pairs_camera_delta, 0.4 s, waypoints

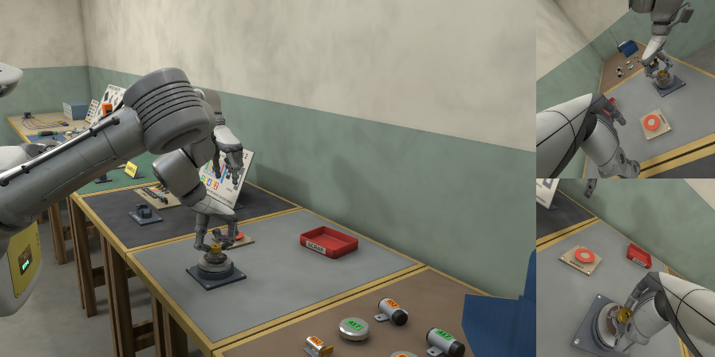R -124 168 1139, -7 97 25, 90 -5 43, 13, tips 16 30 123, 18 71 124, 7 47 80, -11 44 71. L -122 -4 1388, 2 96 27, -68 -19 71, 44, tips 12 -9 134, 16 -93 135, 7 -47 80, -10 -43 71. Base. Camera 556, -1 -96 -29

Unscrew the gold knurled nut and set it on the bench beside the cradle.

R: position x=+0 y=+0 z=+0 grip=-13 thumb thumb_x=+1 thumb_y=+12 thumb_z=-4 index index_x=+2 index_y=-11 index_z=-5 middle middle_x=+0 middle_y=+0 middle_z=-5 ring ring_x=+0 ring_y=+0 ring_z=-3 | L: position x=+0 y=+0 z=+0 grip=-1 index index_x=+0 index_y=+0 index_z=+0 middle middle_x=+0 middle_y=+0 middle_z=+0 ring ring_x=+0 ring_y=+0 ring_z=-1 | base forward=+0 left=+0 turn_left=+0.0
